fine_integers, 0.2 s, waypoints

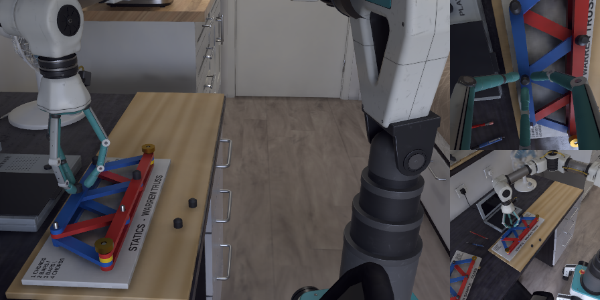R 617 -15 75, 0 0 -100, -63 78 0, 22, tips 0 -18 200, 15 9 199, -15 9 199. Base. Camera 495 778 513, -16 -88 -44, -98 19 0
61747,-1471,7517,-10460,29593,28,2210,0,-1755,19950,1501,889,19948,-1505,863,19925,0,0,0

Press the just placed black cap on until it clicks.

61460,-1122,8764,-10460,29604,28,2228,0,-1723,19948,1443,837,19944,-1510,879,19920,4,1,0
